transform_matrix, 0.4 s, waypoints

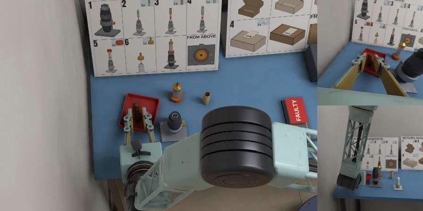R 793 -426 39, 0 -90 -44, -100 0 0, 32. Camera 792 142 1362, -5 -41 -91, -99 10 1
matrix: -0.002 -1.000 0.003 0.793 -0.439 -0.002 -0.899 -0.426 0.899 -0.003 -0.439 0.039; gripper: 0.032

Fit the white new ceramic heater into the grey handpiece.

matrix: 0.004 -1.000 0.001 0.791 -0.523 -0.003 -0.852 -0.418 0.852 0.002 -0.523 0.069
